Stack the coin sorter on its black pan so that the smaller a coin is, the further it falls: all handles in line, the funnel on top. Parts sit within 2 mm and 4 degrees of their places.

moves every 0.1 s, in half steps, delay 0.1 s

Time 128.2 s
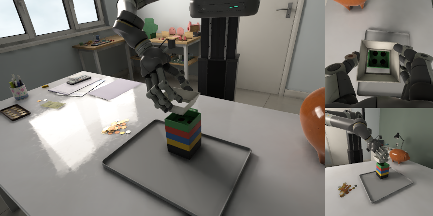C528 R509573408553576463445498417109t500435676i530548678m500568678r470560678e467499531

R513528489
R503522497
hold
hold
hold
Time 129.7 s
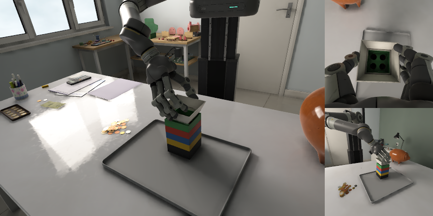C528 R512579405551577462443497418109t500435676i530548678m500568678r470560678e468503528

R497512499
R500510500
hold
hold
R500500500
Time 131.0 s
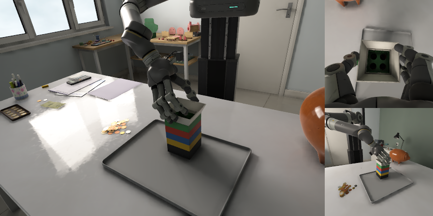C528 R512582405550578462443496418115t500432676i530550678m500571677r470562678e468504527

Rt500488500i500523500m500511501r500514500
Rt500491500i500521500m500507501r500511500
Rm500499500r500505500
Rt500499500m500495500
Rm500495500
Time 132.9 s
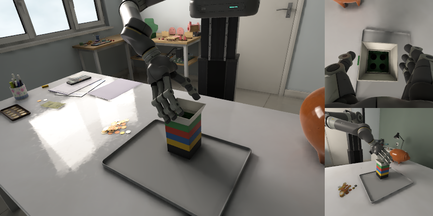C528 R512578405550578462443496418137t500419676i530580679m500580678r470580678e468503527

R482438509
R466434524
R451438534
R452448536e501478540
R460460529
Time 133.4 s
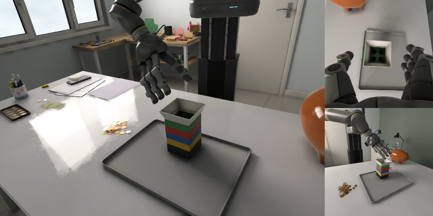C528 R503562411550578461443496418145t500415676i530583678m500584678r470583678e466492534

R471476520
R483486511
R493494505
hold
R500502500
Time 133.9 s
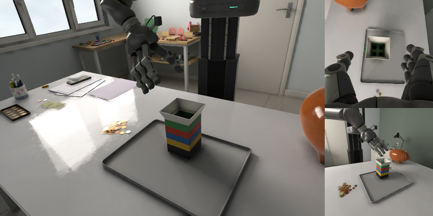C528 R497557415550578462443496418145t500415676i530583678m500584678r470583678e467489539

hold
hold
hold
hold
hold
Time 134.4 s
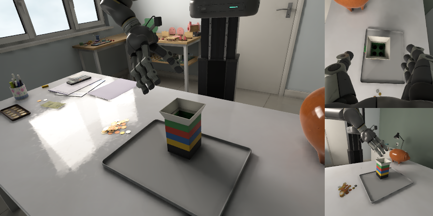C528 R497557415550578462443496418145t500415676i530583678m500584678r470583678e467490539

hold
hold
hold
hold
hold
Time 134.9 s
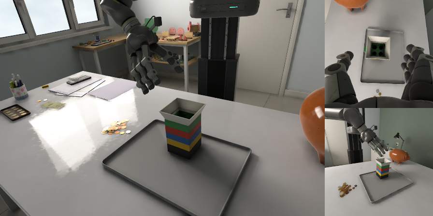C528 R497557415550578462443496418145t500415676i530583678m500584678r470583678e467490539

done
